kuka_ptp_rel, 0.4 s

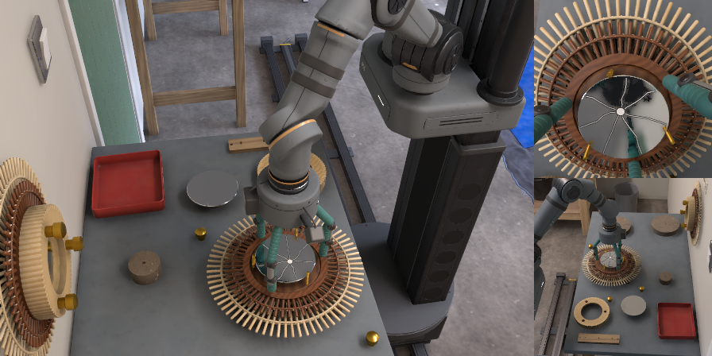R joints -73 35 41 102 -11 42 57, 408 385 69, 0 0 -100, 50 87 0, 124. Torso joints 781. Camera 544 1011 886, -12 -71 -69, -99 16 0

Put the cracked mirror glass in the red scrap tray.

PTP_REL {A1 0.09, A2 -0.12, A3 0.18, A4 -0.20, A5 -0.06, A6 0.17, A7 -0.06}
GRIP(104.3)
